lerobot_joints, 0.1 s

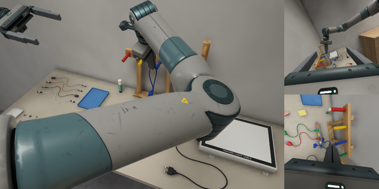R joints 74 41 -69 95 -119 84 -29, 749 -257 1115, 41 3 -91, 90 -21 40, 2. L joints 35 24 -6 103 -73 79 -60, 601 101 1263, 7 -100 -7, -96 -5 -26, 128. Torso joints 863. Camera 114 -499 1571, 67 30 -67, 41 -91 0
{"right_j1.pos": 73.9, "right_j2.pos": 41.3, "right_j3.pos": -68.8, "right_j4.pos": 95.0, "right_j5.pos": -118.8, "right_j6.pos": 83.9, "right_j7.pos": -29.0, "right_grip.pos": 2, "left_j1.pos": 34.6, "left_j2.pos": 24.2, "left_j3.pos": -6.4, "left_j4.pos": 103.3, "left_j5.pos": -73.2, "left_j6.pos": 78.9, "left_j7.pos": -59.9, "left_grip.pos": 100, "t1.pos": 863.4}

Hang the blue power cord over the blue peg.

{"right_j1.pos": 74.9, "right_j2.pos": 37.7, "right_j3.pos": -69.1, "right_j4.pos": 86.6, "right_j5.pos": -118.8, "right_j6.pos": 81.9, "right_j7.pos": -33.4, "right_grip.pos": 0, "left_j1.pos": 34.6, "left_j2.pos": 24.2, "left_j3.pos": -6.5, "left_j4.pos": 103.2, "left_j5.pos": -73.2, "left_j6.pos": 79.0, "left_j7.pos": -60.0, "left_grip.pos": 100, "t1.pos": 863.4}
